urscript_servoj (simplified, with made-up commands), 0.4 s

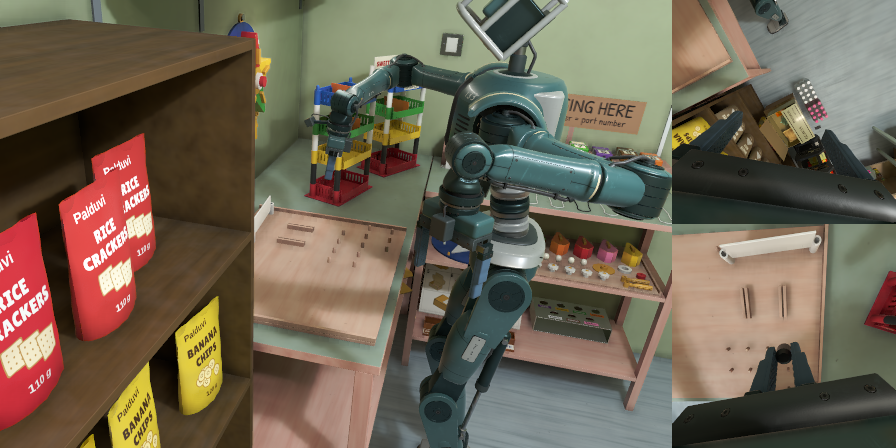R joints 94 30 -103 100 -96 75 60, 479 -94 1017, 14 3 -99, 19 -98 0, 20. L joints 90 136 -79 120 -84 99 -143, 121 559 1113, 1 0 -100, -80 61 -1, 110. Torso joints 491. Base. Camera 143 1417 1580, 18 -89 -42, -97 -23 7
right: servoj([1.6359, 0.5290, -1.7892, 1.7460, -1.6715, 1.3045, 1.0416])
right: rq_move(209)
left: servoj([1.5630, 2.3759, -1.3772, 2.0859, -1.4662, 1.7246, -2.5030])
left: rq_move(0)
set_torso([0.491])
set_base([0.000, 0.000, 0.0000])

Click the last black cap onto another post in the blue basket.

right: servoj([1.7573, 0.7272, -1.7197, 1.7912, -1.5470, 1.4280, 0.8652])
right: rq_move(240)
